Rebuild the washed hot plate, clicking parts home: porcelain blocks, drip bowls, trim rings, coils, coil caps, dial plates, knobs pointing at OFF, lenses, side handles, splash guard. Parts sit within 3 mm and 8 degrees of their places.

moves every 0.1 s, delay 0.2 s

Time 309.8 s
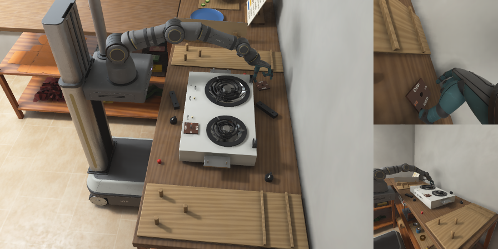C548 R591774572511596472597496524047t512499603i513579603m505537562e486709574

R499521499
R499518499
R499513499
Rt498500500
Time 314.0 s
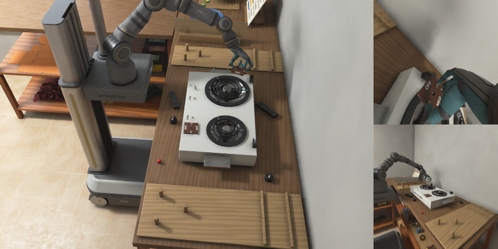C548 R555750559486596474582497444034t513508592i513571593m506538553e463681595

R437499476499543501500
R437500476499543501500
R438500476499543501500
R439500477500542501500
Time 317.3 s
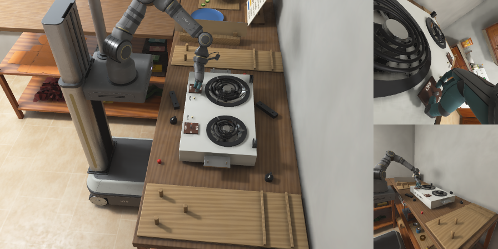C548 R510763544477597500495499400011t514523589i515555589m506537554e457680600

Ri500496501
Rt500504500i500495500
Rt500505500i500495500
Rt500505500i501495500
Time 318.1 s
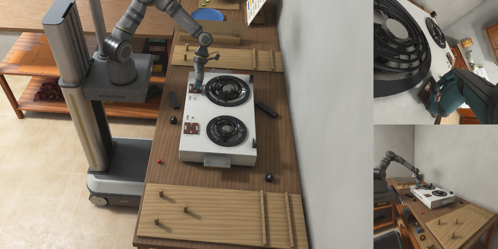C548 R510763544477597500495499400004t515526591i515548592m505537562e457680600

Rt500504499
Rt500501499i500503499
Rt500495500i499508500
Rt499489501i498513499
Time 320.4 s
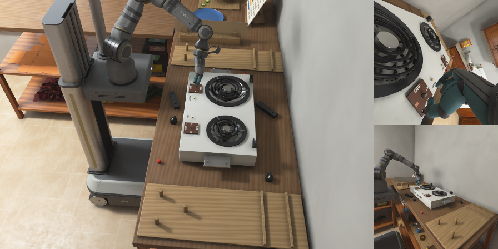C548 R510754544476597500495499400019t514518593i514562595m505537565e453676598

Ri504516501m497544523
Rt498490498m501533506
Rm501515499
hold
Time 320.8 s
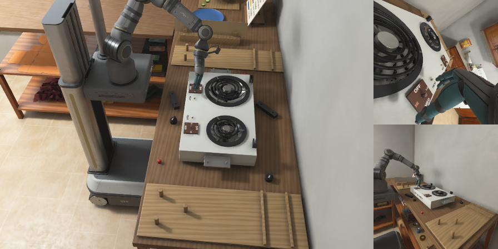C548 R510754544476597500495499400079t514492604i517588605m502579607e453676598

hold
hold
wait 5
R503490499t500509502i500496501m500496500
R508482500500498500500t500514501i500491500m500491500
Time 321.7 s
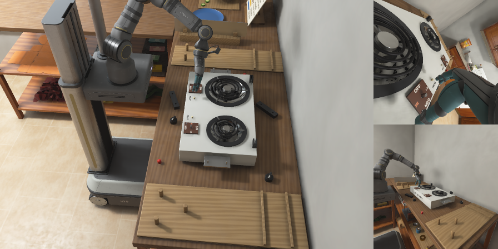C548 R510754544476597500495499400081t513490603i518588605m503589605e453676598

R524480500500488498500t500516501i500489500m500488500
R541484500501476496500t499512500m500488500
R560490500501464495500t499505500i500492499m500489500
R573495500502457494500t500504500i500495500m500495500
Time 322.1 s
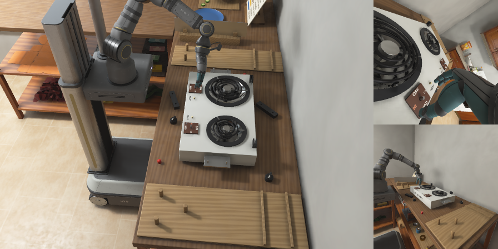C548 R515749544478598498504499400060t513505604i517576605m503578605e453675597

R576498501503455493500i500499500m500500501
R572499500503458493500t500507500i500497500m500499500
R558499500503466494500t500501500i500498500m500498500
R543499499502475496500t500505500i500495500
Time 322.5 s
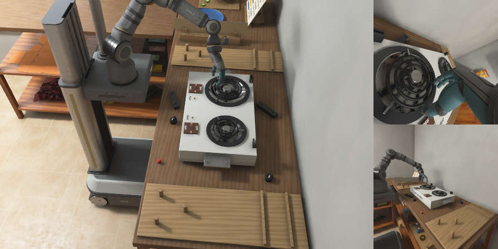C548 R537748544486599493548500412052t513509604i517572605m503573606e458676592

R526499499501485497500t500497500i500499500m500498500
R513499499501492498500
Rt500497500
R502500500
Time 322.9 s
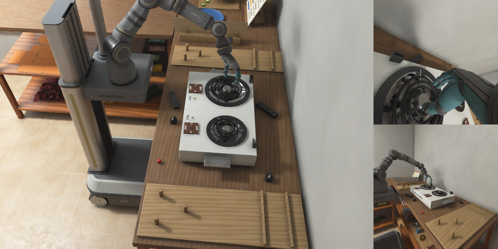C548 R548748543491599492565500424048t513510604i517569605m503571605e462677587

hold
hold
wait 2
B500498500
B500491500
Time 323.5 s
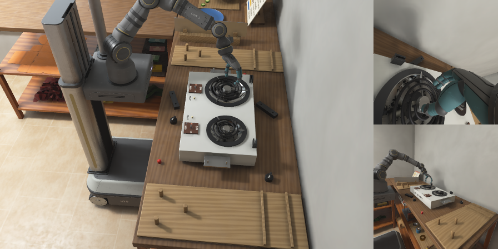C548 R549748544492599492566500425049t513509604i517570605m503570605e462677587

B500482500
B500472500
B500463499
B500455499
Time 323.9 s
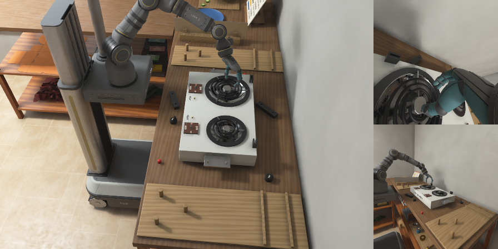C548 R548748537492599492566500425049t513509604i517570605m503570605e462677580

B500448500
B500441500
B500436499
B500433499
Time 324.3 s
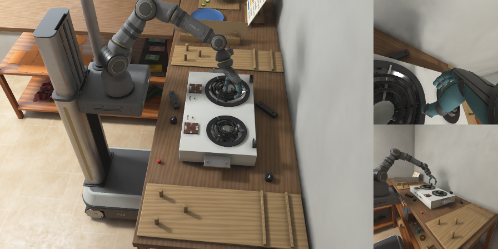C548 R547748519492599492566500425049t513509604i517570605m503570605e461676565

B500431499
B500430499
B499430499
B499432500
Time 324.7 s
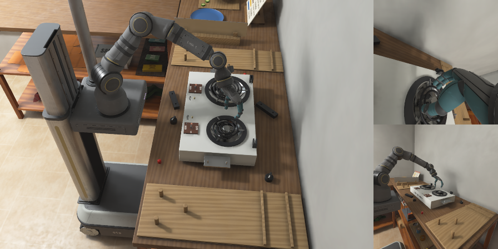C548 R545748485492599492566500425049t513509604i517570605m503570605e458677529

B500435500
B501440499
B500446499
B500453500
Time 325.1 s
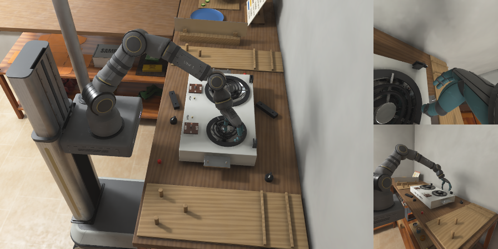C548 R542748460492599492566500425049t513509604i517570605m503570605e456677508

B500460500
B500469500
B500478500
B500488500
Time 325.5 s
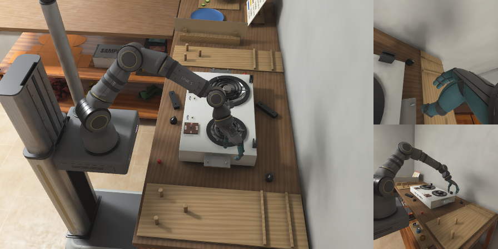C548 R541748439492599492566500425049t513509604i517570605m503570605e454677484

hold
hold
hold
hold
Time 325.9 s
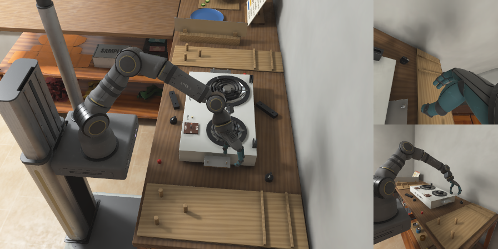C548 R541748437492599492566500425049t513509604i517570605m503570605e454677481

hold
R509505499501495499500
R520511500501489499500
R536520499502479498500
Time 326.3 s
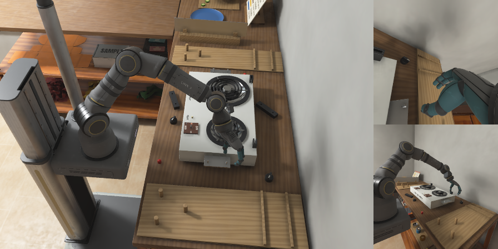C548 R541748437492599492566500425049t513509604i517570605m503570605e454677481

R550527500503471497500
R561534500505464497500
R568537500506460497500
R568536499506461497500
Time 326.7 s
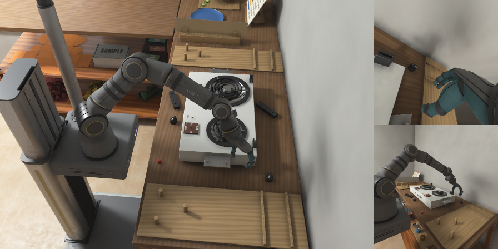C548 R552754437494600493581500441049t513509604i517570605m503570605e460680476

R563532498506464497500
R550525496506472496500
R536518496505479497500
R521510496
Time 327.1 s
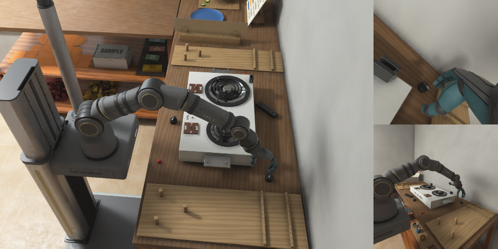C548 R574766438498600497598502481049t513509604i517570605m503570605e475699456

hold
hold
hold
hold
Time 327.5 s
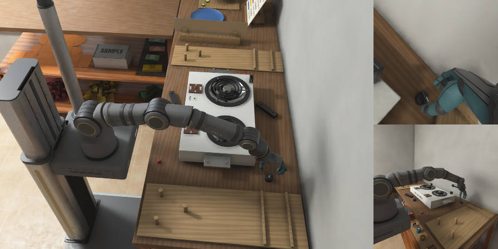C548 R580769437500600500600500492049t513509604i517570605m503570605e477709451

hold
R500508500500499500500
R500516500
R500521500
R500521500
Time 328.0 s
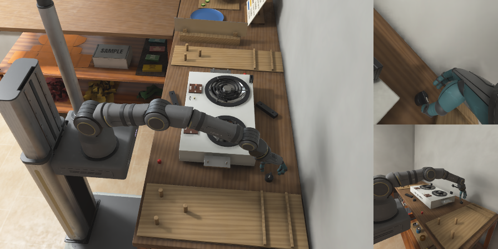C548 R580770437500600500600500492049t513509604i517570605m503570605e478710450

R500520500
R500518500
R500513500
hold
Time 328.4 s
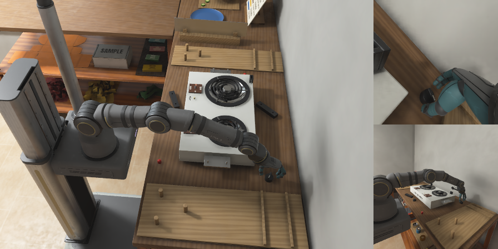C548 R580776437500600500600500493049t513509604i517570605m503570605e478712450

hold
hold
hold
Rt500503500i500497500m500497500
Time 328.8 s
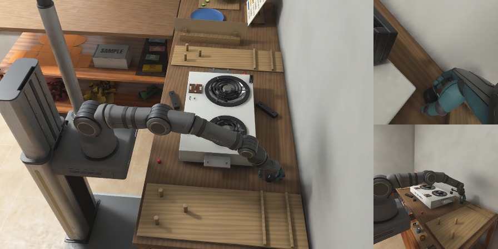C548 R580779437500600500600500493049t513509604i517570605m503570605e478714450

Rt500505500i500495500m500495500
Rt500505500m500495500
Rt500505500i500495500m500495500
Rt500504500i500495500m500495500
Rt500504500m500495500
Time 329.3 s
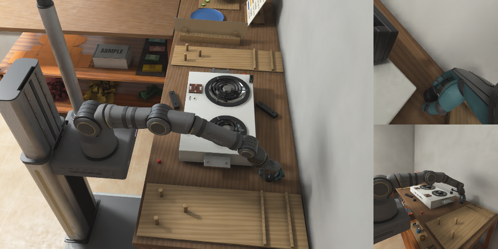C548 R580779437500600500600500493040t513513604i517565605m504566605e478714450

Rt500504500i500496500m500495500
Rt500504500i500496500m500495500
Rt500504500i500496500m500495500
Rt500499500i500496500m500499500
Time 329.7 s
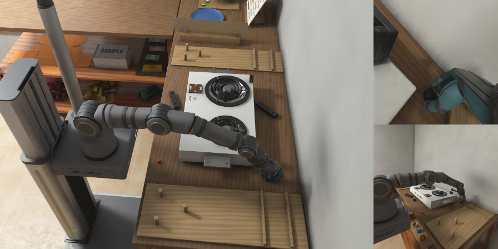C548 R580779437500600500600500493031t513517605i517560605m504560605e478714450

Rt500502500i500499500m500499500
Rt500508498i500497499m500498499
Rt501514497i500495498m500496498
Rt501515497i500493498m500495498
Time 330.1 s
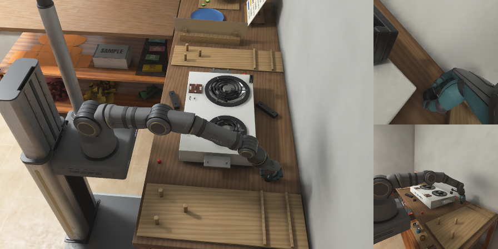C548 R580779437500600500600500493029t513517605i517558605m504558606e478714450

R500499499i500492498m500494498
R500495499t500509498i500495499m500495499
R499489499
R499478500
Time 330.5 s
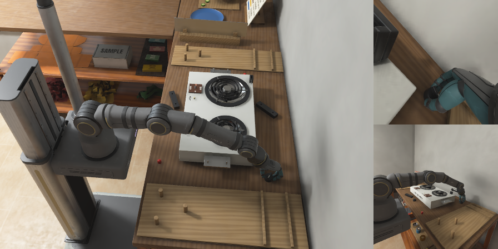C548 R580779437500600500600500493026t513519604i518558605m503558605e478714450

R496467502
R488453507
R478445512500499500500
R468446518500491500500
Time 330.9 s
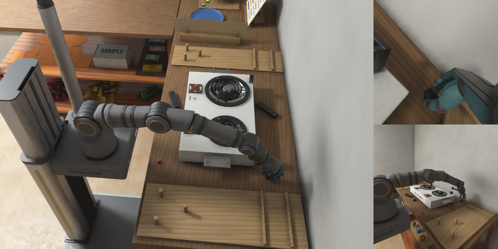C548 R579773437500600500600500493027t513519604i518558605m503558606e477707451

R460455523500482500500
R457467525500470500500t500511498i500493499
R456475526500460500500t500513497m501494498
R454482528500454500500i500492498
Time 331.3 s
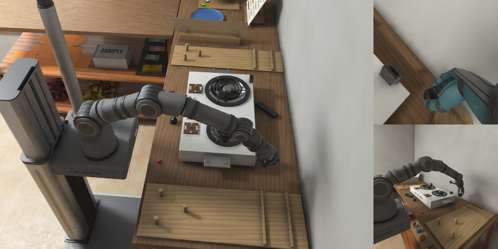C548 R570757443500600500600500503027t513519604i518558605m503558606e468688450

R451485530500450500500t501513497
R447489532501449500500m500494498
R444492534501449500500
R440495536501449500500
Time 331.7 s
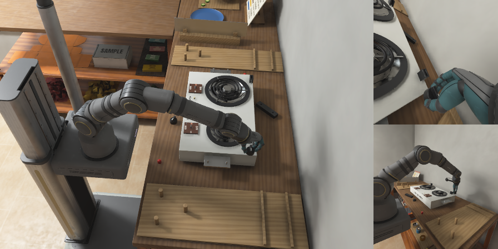C548 R556752451500600499588500548026t513519604i518557605m504558605e459680442

R438497538501449500500
R436498539501449500500
R435499539501449501500
R434499539501449501500
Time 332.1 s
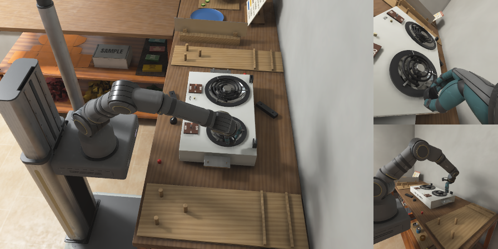C548 R537750463501600499551500586026t513519604i518557605m504558605e452676438

R435500538501450501500
R439500535501453501500
R446500531500458501500
R459503524500468501500
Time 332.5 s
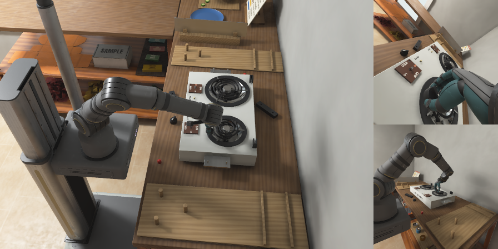C548 R517750475501600500500500600026t513519604i518557605m504558605e448673439

R473505516501478500500
R486505508501488500500t501511498i499494499
Rt501509498i499496499m500496498
R498501501
